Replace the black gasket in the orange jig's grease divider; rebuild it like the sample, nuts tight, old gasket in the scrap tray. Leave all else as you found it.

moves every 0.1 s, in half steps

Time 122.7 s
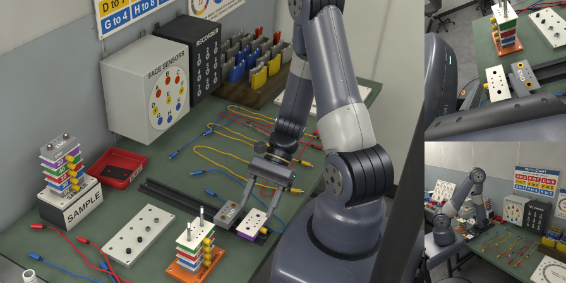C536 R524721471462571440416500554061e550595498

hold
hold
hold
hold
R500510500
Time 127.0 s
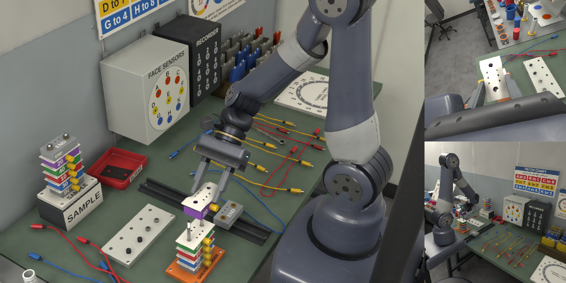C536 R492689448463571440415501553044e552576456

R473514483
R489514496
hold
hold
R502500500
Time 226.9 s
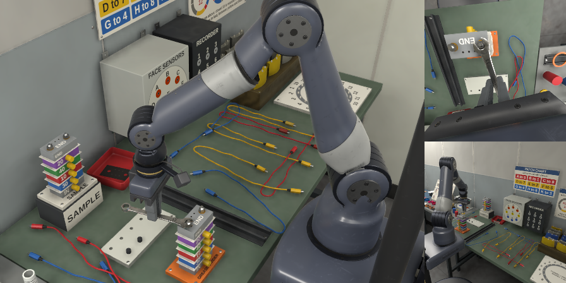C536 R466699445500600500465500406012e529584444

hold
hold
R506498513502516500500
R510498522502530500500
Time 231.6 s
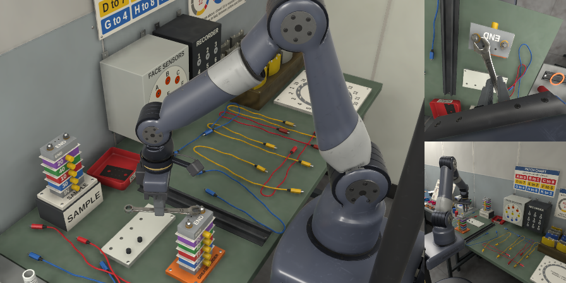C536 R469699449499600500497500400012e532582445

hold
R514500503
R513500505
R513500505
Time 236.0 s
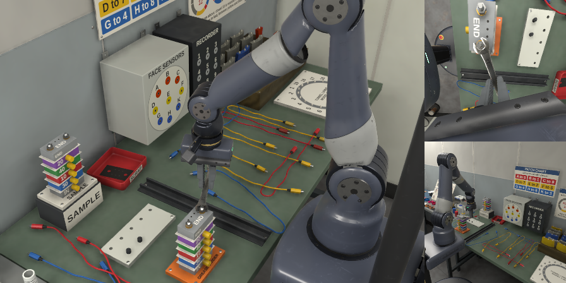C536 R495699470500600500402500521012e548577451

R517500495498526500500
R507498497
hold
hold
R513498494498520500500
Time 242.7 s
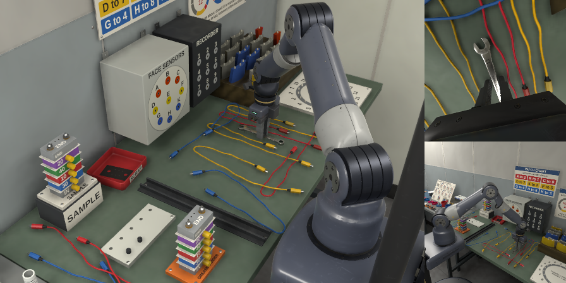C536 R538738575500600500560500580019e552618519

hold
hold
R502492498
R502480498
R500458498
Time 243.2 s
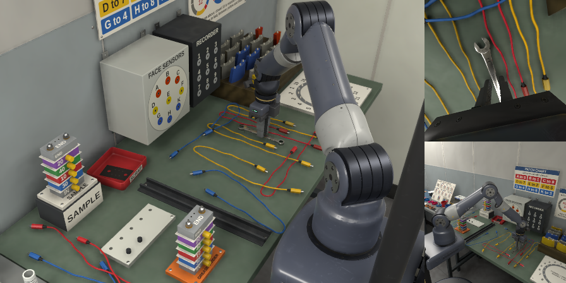C536 R539736575500600500560500580019e553617518

R500434498
R507414495500500500531
R514402490
R521402486
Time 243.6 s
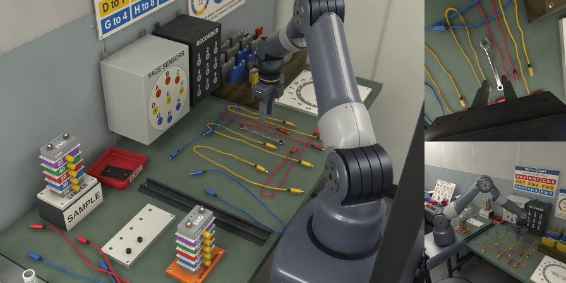C536 R541716574500600500560500580034e555606511

R523400484
R526406482
R526414482
R521430488
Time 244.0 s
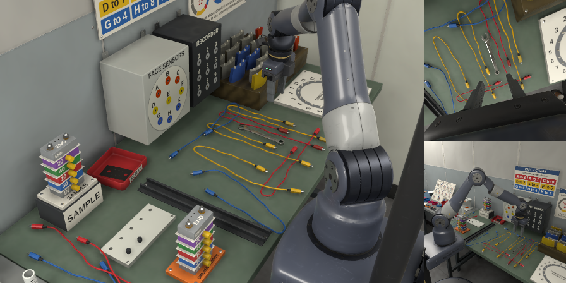C536 R546696571500600500560500580050e560595500

R512452492
R505474495
R503490496
hold
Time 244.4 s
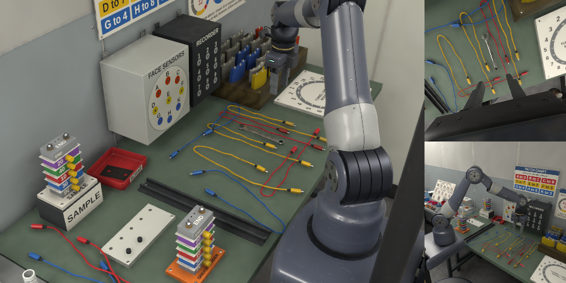C536 R547691570500600500560500580050e561592497

hold
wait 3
R498500498
hold
hold
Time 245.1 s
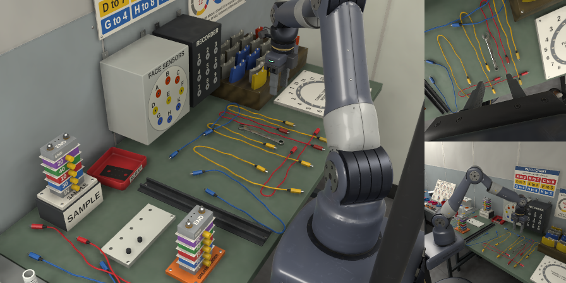C536 R547692570500600500560500580050e561592497

hold
hold
hold
hold
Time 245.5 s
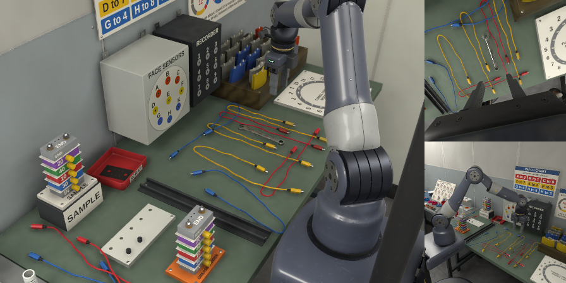C536 R547692570500600500560500580050e561592497

hold
hold
hold
hold
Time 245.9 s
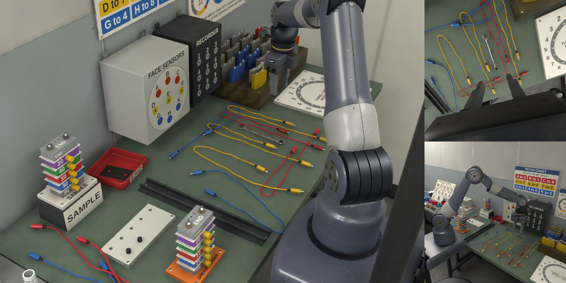C536 R547692570500600500560500580050e561592497

done
